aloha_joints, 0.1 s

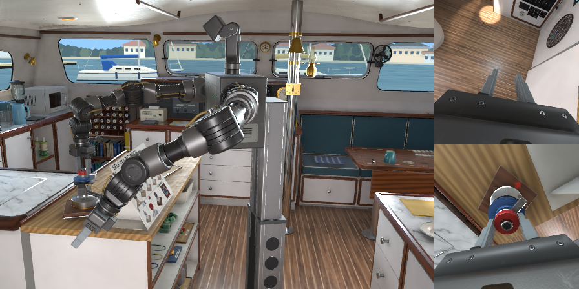R joints 89 3 -115 36 -74 20 74, 674 -187 187, 0 0 -100, -79 62 0, 49. L joints 86 71 -113 96 -24 -12 -81, 591 499 192, 63 -11 -77, -17 -99 0, 37. Torso joints 933. Camera 403 1560 707, -18 -96 -23, -98 18 1
[1.509, 1.245, -1.981, 1.682, -0.416, -0.217, -1.421, 0.34, 1.555, 0.054, -2.014, 0.626, -1.292, 0.345, 1.287, 0.44, 0.933]

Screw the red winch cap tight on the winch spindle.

[1.520, 1.250, -1.976, 1.686, -0.431, -0.214, -1.418, 0.34, 1.571, 0.047, -2.046, 0.634, -1.281, 0.380, 1.819, 0.40, 0.927]
